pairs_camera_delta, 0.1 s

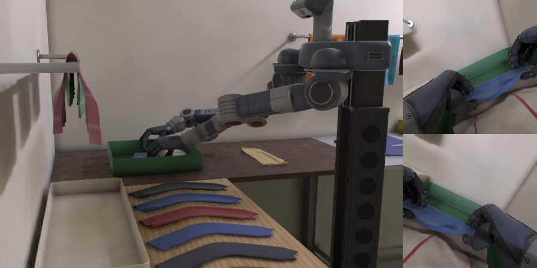R -222 68 1893, -35 91 -23, -86 -41 -31, 23, tips 15 28 124, 21 66 125, 4 66 125, -12 66 122, -28 67 110. L -178 100 1753, -51 80 32, 85 42 31, 23, tips 15 -28 124, 21 -66 125, 4 -65 126, -12 -66 122, -27 -68 110. Base. Camera 468, 0 -98 -19

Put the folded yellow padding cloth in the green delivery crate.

R: position x=+8 y=-2 z=+2 rotation rx=+0.0 ry=+0.1 rz=-0.3 grip=-1 thumb thumb_x=+0 thumb_y=+0 thumb_z=+0 index index_x=+0 index_y=+0 index_z=+0 middle middle_x=+0 middle_y=+1 middle_z=+0 ring ring_x=+0 ring_y=+0 ring_z=+0 little little_x=+0 little_y=+0 little_z=+0 | L: position x=+7 y=-3 z=+1 rotation rx=+0.2 ry=+0.0 rz=-0.6 grip=+1 thumb thumb_x=+0 thumb_y=+1 thumb_z=+0 index index_x=+0 index_y=+0 index_z=+0 middle middle_x=+0 middle_y=+0 middle_z=-1 ring ring_x=+0 ring_y=+0 ring_z=+0 little little_x=+0 little_y=+0 little_z=+0 | base forward=+0 left=+0 turn_left=+0.0
